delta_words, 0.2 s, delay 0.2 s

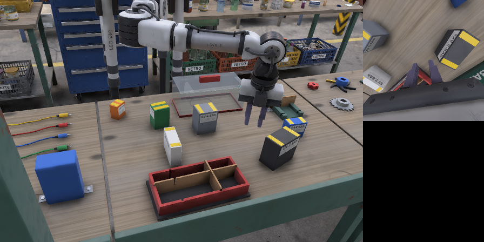R 232 479 664, 0 100 0, 97 0 -22, 26. Base. Camera 1413, 3 59 81, 100 -4 0

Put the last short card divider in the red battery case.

R right 76 up 3 away 100 cw 21
